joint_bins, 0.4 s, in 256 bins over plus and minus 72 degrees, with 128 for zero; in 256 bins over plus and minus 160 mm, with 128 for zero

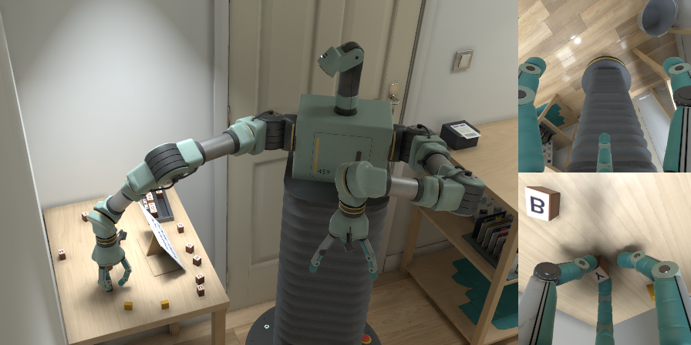R joints 101 38 139 77 54 49 15, 340 -647 28, 8 2 -100, 64 76 7, 27, tips 0 -20 146, 23 13 147, -16 10 146. L joints 103 14 -80 89 -123 129 -30, 487 21 358, 0 0 -100, 50 -87 0, 142, tips 0 82 147, 71 -41 147, -71 -41 147. Torso joints 417. Base. Camera 1628 -70 1361, -82 -9 -56, -13 99 4

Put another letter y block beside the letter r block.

141 123 112 143 132 136 121 22 128 128 128 128 128 128 128 128 128 128 128 128 128 128 128 128 255 128 128 128 128 128 128 128 128 128 128 128 128 128
